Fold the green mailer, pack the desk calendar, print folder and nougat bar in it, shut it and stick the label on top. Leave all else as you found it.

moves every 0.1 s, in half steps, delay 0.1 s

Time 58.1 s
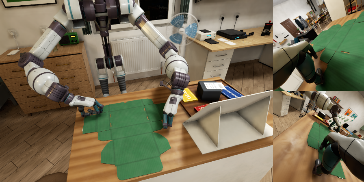C535 R428659416517598501598483507028t524524633i524592636m508555593e312602488 L535658393494598484534517592028t524475633i525409635m509446593e556610537

R500504496t500499501
hold
hold
R500490502t499493508i499504505 L500490498
R504474502t497487515i498508511 L498476498t501501501
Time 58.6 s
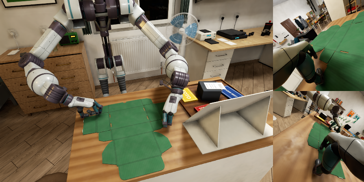C535 R427659415517599501598483510028t524525633i524592636m508555593e313601487 L535658394494599484535517592028t524475633i525409635m509446593e557610539

R514466496500498500500t494485516i497510515 L488466506t501500500
R526472490498498502500t494490511i498509512 L476472522500498500500t500499500
R548482479496496504500t498493505i500506506 L455486543502496498500
R567486467494496506500t499495502i500509503 L441492559504496498500
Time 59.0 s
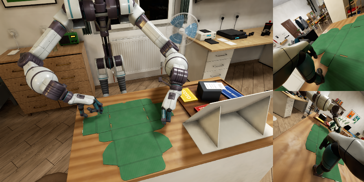C535 R431653413516599501598484511051t518508652i521605653m508555593e317600483 L532652397494598483534517593028t525476634i525409635m509446593e559610543

R581486457492494506500t502493501i500510501 L429494567504496500500
R587488453490494508500t503493500 L425494573504496500500
R591488451490494508500e591486445 L421496577506496500500
R591486451490494508500t501498500e593482447 L419494577506496500500
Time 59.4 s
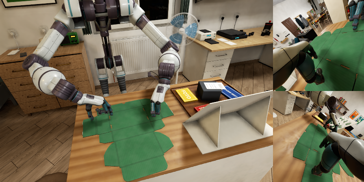C535 R448650404512599496598489517064t521500653i521616655m508555593e335599472 L516650411496599485531515594028t524475634i525409635m509446593e560615553

R591486451490494506500e595480453 L421494575506496500500
R591488451490494506500 L421494575506496500500
R585488453488496506500 L421492575506494498500
R579494459490496506500 L421496575
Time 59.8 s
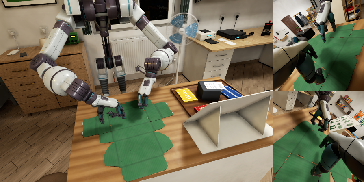C535 R467647394508599490597495522065t521499653i521616655m508555593e355594463 L500649427497599488527512595028t524475634i525409635m509446593e558620560

R567510467492496506500 L423504567504498500500
R558522473 L431512557504498500500
R544536481 L445518541
R528538488 L460518525
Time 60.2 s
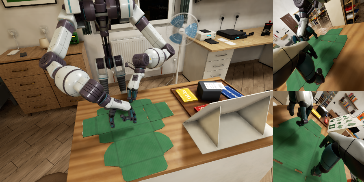C535 R479648388505599487597499524065t521499653i521616655m508555593e369593460 L486649440498599490525510596028t524475634i525409635m509446593e555624564

R512536494 L478512512
R502530500498500500500
R500518502
Rt500501500 L500502500
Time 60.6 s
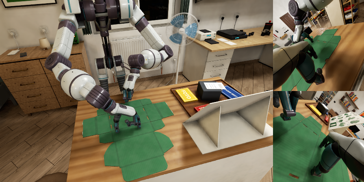C535 R483654386505599486597499524066t521499653i521616655m508555593e375594461 L480652443498600491525510596028t524475634i525409635m509446593e553626565

R500514500
Rt501501500
Ri501501500
hold
Rt502502501 L502500496
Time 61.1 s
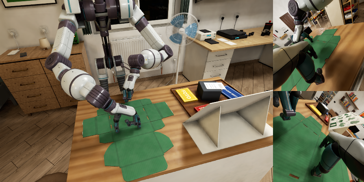C535 R483654387505599485597499524066t520499653i520616654m508555593e375594461 L480652443498600491525509596028t524475634i525409635m509446593e553626565

Ri502501501 L502500494
hold
Rt502503500 L502498496
Rt501502501i501502500
Rt501506501i501496500m500500498
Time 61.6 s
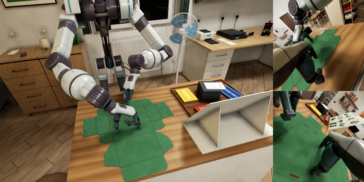C535 R483654387505599485597498524065t521499653i521615655m508555593e375594461 L480652443498600491525509596028t524475634i525409635m509446593e553626565

R500518500t501511501i501491501m501499496
R500524500t501517501i501485501
R498528500t501516501i501486501m500500496
R498532500t501513501i501488501m500500496
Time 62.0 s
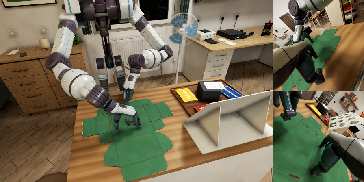C535 R484654387505599485597499524063t520501654i521614655m509554590e375594461 L481652443498600491525509596028t524475634i525409635m509446593e553626565

R496534498t502510501i502491501m500500496
R496536498t502508501i502494501m500500496
Rt503506501i502495501m500500496
R496536496t503505500i502497500m500500496
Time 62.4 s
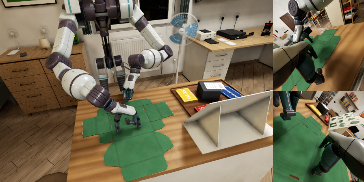C535 R484654387505599485597499524061t519502654i520613655m509554585e375594461 L480652443498600491525509596028t524475634i525409635m509446593e553626565

Rm500501497
Rt503504500
Rt503503501i502498501m500501501
R496536496t503502501i502500501m500500503 L500506492500498500500
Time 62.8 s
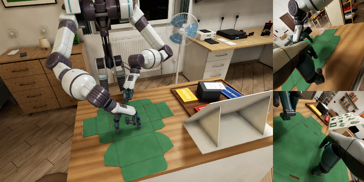C535 R484654387505599485597499524063t519501653i520614654m509555580e375594461 L480652443498600491525509596028t524475634i525409635m509446593e553626565

Rt503501501m500499505 L496518490500496500500
Ri501501500m500499505 L492528488500494500500
Rt502500500m500500504 L490530486500494500500
Rm500500503 L494524488500496500500
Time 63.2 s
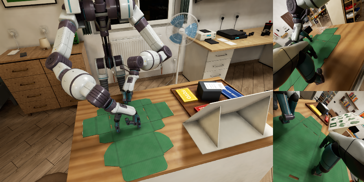C535 R484654387505599485597499524062t519501653i520613655m509554587e375594461 L479656442498600491522509597028t524475634i525409635m509446593e549629565

Rm500500503 L498512492500498500500
hold
Rt502499500i501502500m500500502
hold
Rm500500501
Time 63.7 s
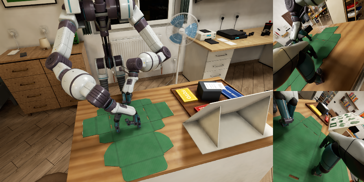C535 R484654387505599485597499524062t519501653i520614655m509554590e375594461 L478658442498600491521510597028t524475634i525409635m509446593e549630565

Rm500500501
L502504490
hold
R496538498
hold
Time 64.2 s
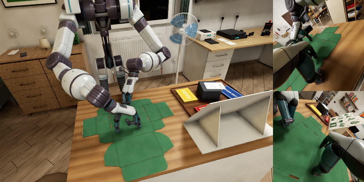C535 R484654387505599485597499524062t519501653i520614655m509554591e375594461 L478658441498600490521510597028t524475634i525409635m509446593e548630565

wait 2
L502506494
L502508494
L500508494
L500508496
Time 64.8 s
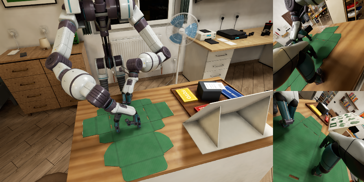C535 R484654387505599485597499524062t519501653i520614655m509554591e375595461 L479658441498600490521510597028t524475634i525409635m509446593e548630565

L502508496
hold
L502504494
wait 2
R496540496
